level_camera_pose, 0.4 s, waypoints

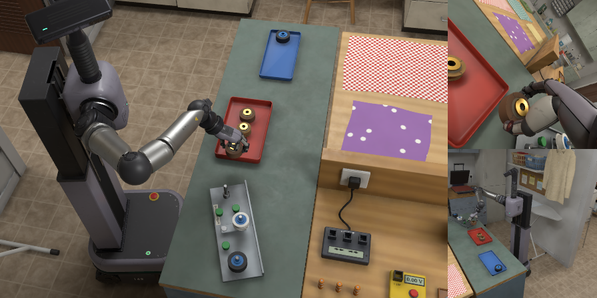R -61 1378 1034, 0 100 0, 97 0 -23, 51, tips 12 8 104, 20 72 105, 5 73 105, -9 36 47. Base. Camera 2381, -5 80 60, 100 7 0
R485844508500600500597500477051t500500500i500500500m500500500r500500500 B500500500

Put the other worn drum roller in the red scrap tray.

R488851525500600500598500480037t501515498i499492500m500492499
